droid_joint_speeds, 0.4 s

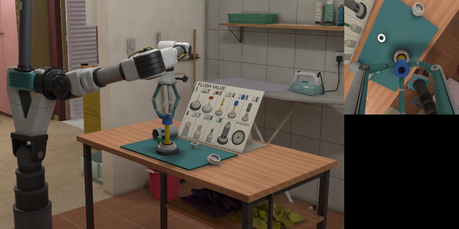R joints 5 106 7 107 -73 91 31, 412 -434 174, 0 0 -100, -97 23 0, 39, tips 0 -26 199, 23 13 199, -23 13 199. Torso joints 277. Base. Camera -1396 -1639 671, 82 53 -22, 55 -84 0

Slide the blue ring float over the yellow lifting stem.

[0.00, -0.01, -0.01, 0.00, -0.01, -0.01, 0.00, 0.86, 0.000, 0.000, 0.000, 0.000, 0.000, 0.000, 0.000, 0.000, 0.000, 0.000, 0.000, 0.000, 0.000]
